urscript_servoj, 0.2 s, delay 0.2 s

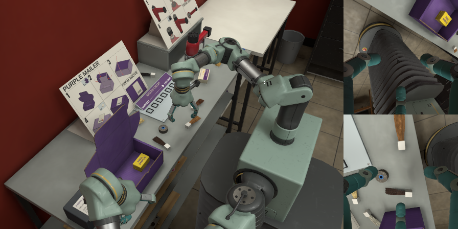R joints 96 36 -84 117 -132 128 81, 438 -167 939, 6 -12 -99, -69 72 -13, 82, tips 0 -49 147, 43 25 147, -43 24 147. L joints 79 78 -44 119 -100 126 -23, 330 322 1041, 0 -44 -90, 87 -45 22, 72, tips 0 43 146, 38 -22 147, -38 -22 147. Torso joints 278. Base. Camera 12 672 1849, 35 -62 -70, -87 -49 0
servoj([1.6776, 0.6338, -1.4626, 2.0445, -2.2995, 2.2422, 1.4162]) # right
rq_move(107) # right
set_thumb([0.000, -0.049, 0.147]) # right
set_index([0.043, 0.025, 0.147]) # right
set_middle([-0.043, 0.024, 0.147]) # right
servoj([1.3712, 1.3603, -0.7707, 2.0841, -1.7451, 2.2024, -0.3950]) # left
rq_move(126) # left
set_thumb([0.000, 0.043, 0.146]) # left
set_index([0.038, -0.022, 0.147]) # left
set_middle([-0.038, -0.022, 0.147]) # left
set_torso([0.278])
set_base([0.000, 0.000, 0.0000])

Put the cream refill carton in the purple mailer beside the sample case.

servoj([1.7460, 0.9251, -1.5742, 2.0890, -2.3777, 2.2383, 1.2944]) # right
servoj([1.3715, 1.3602, -0.7717, 2.0829, -1.7468, 2.2041, -0.3970]) # left
rq_move(127) # left
set_thumb([0.000, 0.043, 0.147]) # left
